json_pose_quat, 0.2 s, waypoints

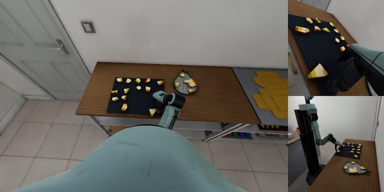R 504 -63 911, 0 0 -100, 87 49 0, 45, tips 19 12 149, 20 100 150, 8 53 89, -13 48 80. Base. Camera 100 5 1632, 55 4 -83, 7 -100 0
{"arm": {"position": [0.504, -0.063, 0.911], "rotation": [0.001, -0.503, -0.864, 0.000], "gripper": 0.045, "thumb": [0.019, 0.012, 0.149], "index": [0.020, 0.100, 0.150], "middle": [0.008, 0.053, 0.089], "ring": [-0.013, 0.048, 0.080]}, "base": [0.000, 0.000, 0.000]}

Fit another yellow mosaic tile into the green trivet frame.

{"arm": {"position": [0.499, -0.059, 0.911], "rotation": [0.001, -0.527, -0.850, 0.000]}}
